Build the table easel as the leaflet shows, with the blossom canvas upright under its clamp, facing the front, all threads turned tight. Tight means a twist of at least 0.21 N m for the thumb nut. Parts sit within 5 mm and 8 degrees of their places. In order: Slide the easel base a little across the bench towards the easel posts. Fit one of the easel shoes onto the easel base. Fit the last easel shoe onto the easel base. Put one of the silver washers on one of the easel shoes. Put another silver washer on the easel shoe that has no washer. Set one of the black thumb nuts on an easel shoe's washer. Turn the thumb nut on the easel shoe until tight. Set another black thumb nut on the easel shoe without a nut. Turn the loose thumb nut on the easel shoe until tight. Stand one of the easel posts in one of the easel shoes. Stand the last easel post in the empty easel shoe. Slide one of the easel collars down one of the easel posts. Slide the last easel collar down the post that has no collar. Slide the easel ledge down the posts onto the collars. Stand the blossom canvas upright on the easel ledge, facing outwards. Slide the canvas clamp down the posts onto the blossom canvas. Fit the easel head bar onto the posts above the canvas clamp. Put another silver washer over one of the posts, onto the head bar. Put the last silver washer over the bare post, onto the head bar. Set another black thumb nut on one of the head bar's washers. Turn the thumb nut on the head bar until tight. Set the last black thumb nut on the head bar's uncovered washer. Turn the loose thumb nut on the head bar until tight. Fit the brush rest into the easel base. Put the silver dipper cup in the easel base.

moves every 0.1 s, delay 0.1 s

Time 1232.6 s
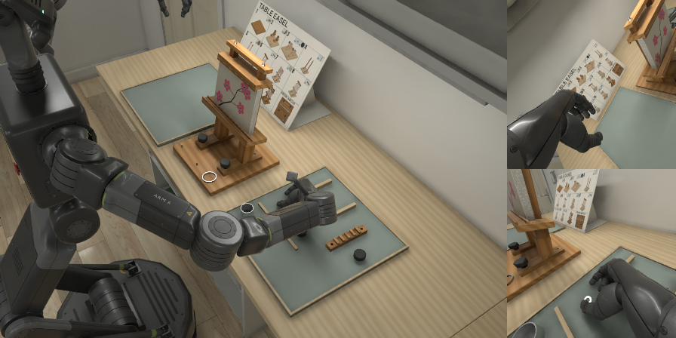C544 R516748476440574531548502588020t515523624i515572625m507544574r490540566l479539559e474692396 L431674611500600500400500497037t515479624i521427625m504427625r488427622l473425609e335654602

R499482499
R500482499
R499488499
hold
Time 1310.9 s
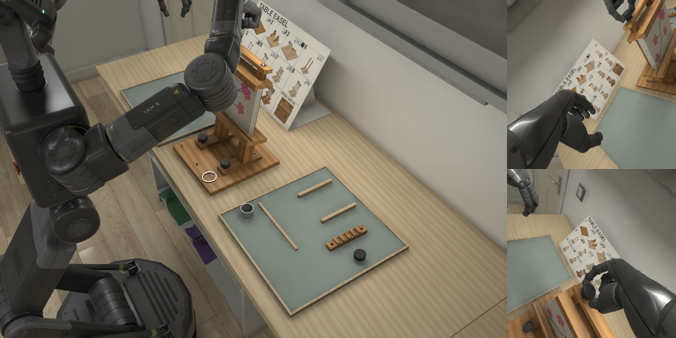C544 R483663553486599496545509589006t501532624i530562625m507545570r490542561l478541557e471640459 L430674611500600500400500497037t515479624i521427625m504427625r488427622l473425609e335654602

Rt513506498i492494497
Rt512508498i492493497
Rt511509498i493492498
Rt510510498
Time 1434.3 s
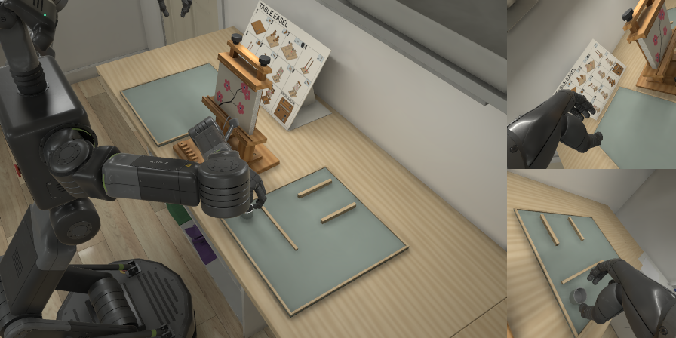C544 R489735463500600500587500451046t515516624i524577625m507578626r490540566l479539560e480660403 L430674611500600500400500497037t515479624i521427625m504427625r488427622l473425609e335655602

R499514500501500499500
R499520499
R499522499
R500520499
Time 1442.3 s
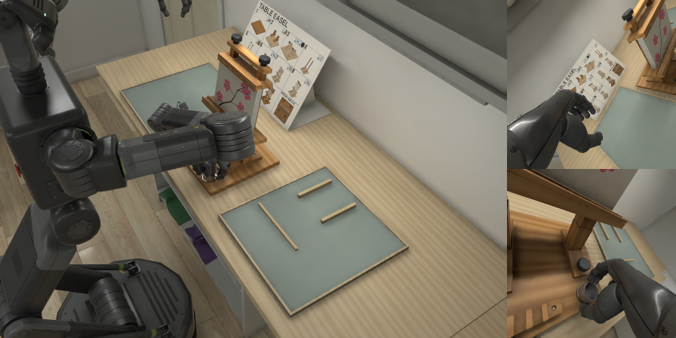C544 R460744497500600500598500480046t515516624i524577625m507578625r490541563l479539557e482666447 L430674611500600500400500498037t515479624i521427625m504427625r488427622l473425609e335655602

Rr500500502
Rr500500501l500500502
hold
R499494498
R498485497
R496474494500501500500
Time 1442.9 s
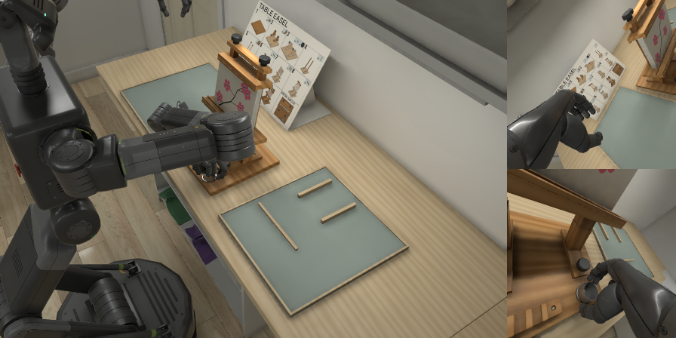C544 R460743497500600500598500480047t515516624i524577625m507578625r490540566l478539560e482666447 L430674611500600500400500497037t515479624i521427625m504427625r488427622l473425609e335655602

R494465492500502500500e498475494 Le499500500
R491457488500504500500e494456496
R488450486500505500500e488442497
R485447483500505500500e482435494
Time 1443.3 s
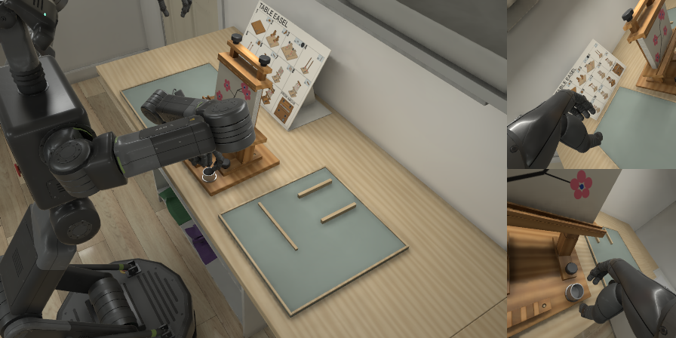C544 R458730494500600500597500476047t515516624i524577625m507578625r490540566l478539560e481657445 L431674611500600500400500497037t515479624i521427625m504427625r488427622l473425609e335655602

R483445481500506500500e480437487
R482446478500507501500e472435483
R481448477500508501500e467436479
R480449475499509501500e461438475
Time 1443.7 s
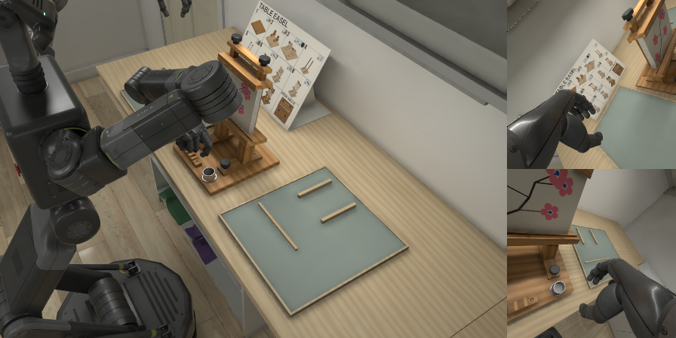C544 R452710487501600501595500468047t515516624i524577625m507578625r490540566l478539560e473633441 L430674611500600500400500497037t515479624i521427625m504427625r488427622l473425609e335655602

R478451473499509501500e463449471
R476453471499508501500e461456466
R474455470500506501500e462463462
R474457469500505501500
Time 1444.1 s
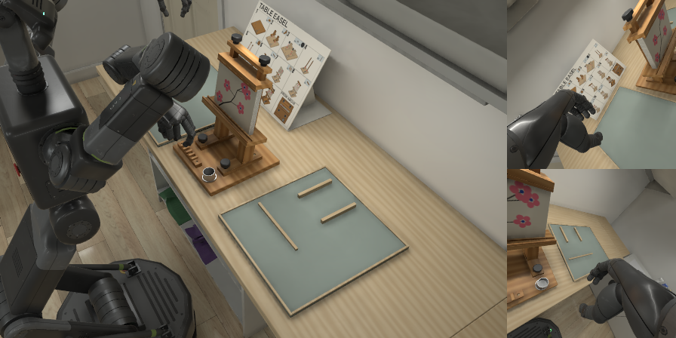C544 R444694479500600500591500459047t515516624i524577625m506578625r490540566l478539560e459612430 L430674611500600500400500498037t515479624i521427625m504427625r488427622l473425609e335655602

R474459469500505500500
R478464473
R484472480499502501500
R491482489
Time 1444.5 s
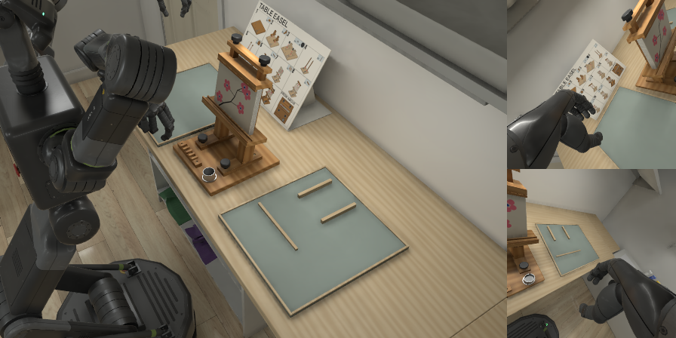C544 R434677467501600501588500453047t515516624i524577625m507578625r490540566l478539560e448604416 L430674611500600500400500498037t515479624i521427625m504427625r488427622l473425609e335655602

R497492495499501501500
hold
hold
R501499499
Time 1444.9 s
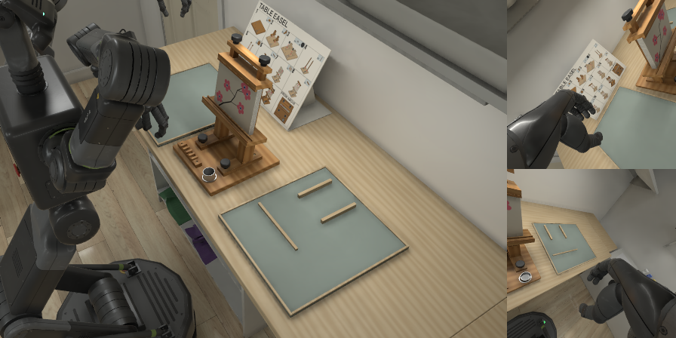C544 R432674465500600500588500452047t515516624i524577625m507578625r490540566l478539560e446603412 L430674611500600500400500497037t515479624i521427625m504427625r488427622l473425609e335655602

hold
hold
hold
hold
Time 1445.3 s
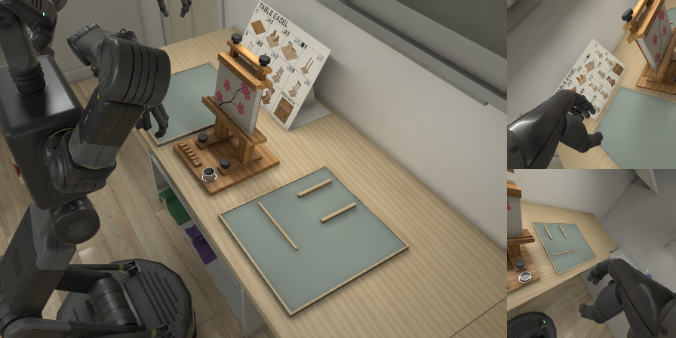C544 R432674465500600500588500452047t515516624i524577625m507578625r490540566l478539560e446604412 L430674611500600500400500497037t515479624i521427625m504427625r488427622l473425609e335655602

hold
hold
hold
hold
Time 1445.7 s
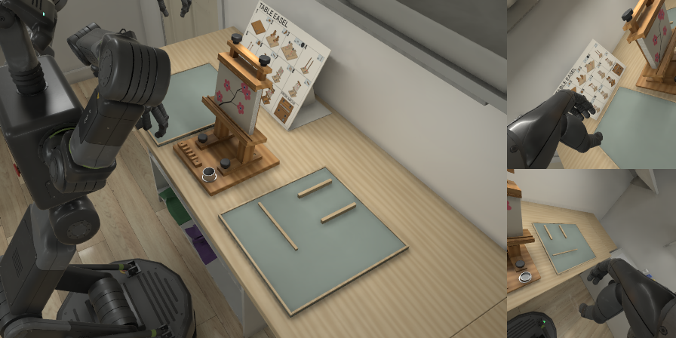C544 R432674465500600500588500452047t515516624i524577625m507578625r490540566l478539560e446604412 L430674611500600500400500498037t515479624i521427625m504427625r488427622l473425609e335655602

hold
hold
hold
hold
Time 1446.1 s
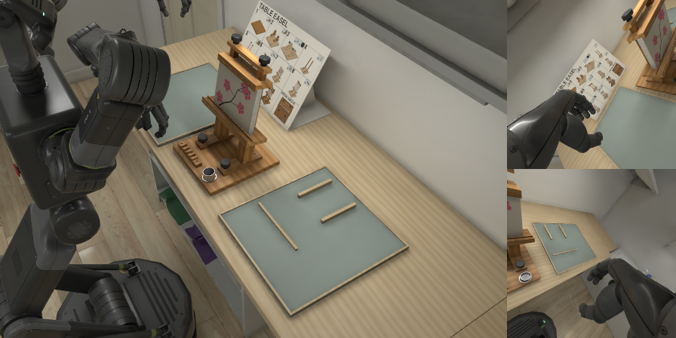C544 R432674465500600500588500452047t515516624i524577625m507578625r490540566l478539560e446604412 L430674611500600500400500497037t515479624i521427625m504427625r488427622l473425609e335655602

done
